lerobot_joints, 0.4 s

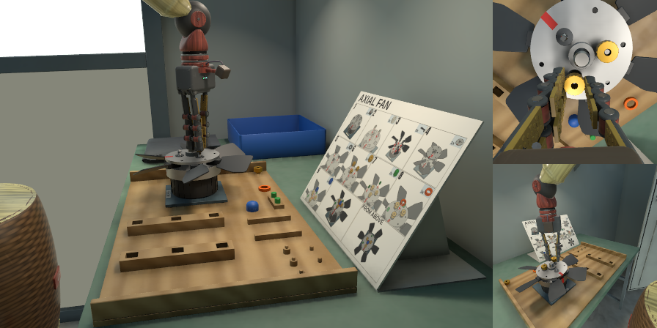R joints -11 3 31 94 0 52 -124, 544 98 160, -1 0 -100, 71 71 -1, 23. Torso joints 146. Base. Camera 416 -909 387, 23 93 -28, 97 -24 -3
{"j1.pos": -10.6, "j2.pos": 3.0, "j3.pos": 30.8, "j4.pos": 94.5, "j5.pos": 0.1, "j6.pos": 52.0, "j7.pos": -124.4, "grip.pos": 18, "t1.pos": 146.4, "forward.pos": 0.0, "left.pos": 0.0, "turn_left.pos": 0.0}

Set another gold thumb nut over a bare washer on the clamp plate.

{"j1.pos": -10.7, "j2.pos": 3.4, "j3.pos": 31.4, "j4.pos": 94.7, "j5.pos": 0.1, "j6.pos": 50.8, "j7.pos": -124.3, "grip.pos": 14, "t1.pos": 146.4, "forward.pos": 0.0, "left.pos": 0.0, "turn_left.pos": 0.0}
